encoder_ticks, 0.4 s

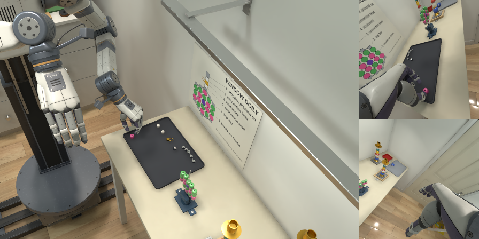R joints 102 2 -81 73 -116 90 -111, 617 90 495, 0 0 -100, 100 0 0, 96, tips 15 -12 123, 21 106 124, 4 106 125, -13 107 122, -28 104 102. L joints -29 27 -6 123 -11 -68 68, 345 327 55, 6 -6 -100, -76 -65 0, 13, tips 15 -27 124, 15 -67 126, 6 -44 74, -10 -40 66, -22 -39 59. Torso joints 846. Camera 1181 33 1095, -57 35 -74, 47 88 6
3206,2071,1124,2878,725,3067,786,96,15,-12,123,21,106,124,4,106,125,-13,107,122,-28,104,102,1720,2357,1983,3444,1922,1277,2816,13,15,-27,124,15,-67,126,6,-44,74,-10,-40,66,-22,-39,59,846

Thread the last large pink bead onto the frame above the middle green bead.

3206,2071,1124,2879,725,3068,787,96,15,-12,123,21,106,124,4,106,125,-13,107,122,-28,104,102,1718,2351,1980,3430,1913,1291,2820,13,15,-27,124,15,-66,126,7,-44,74,-10,-40,66,-21,-39,59,846
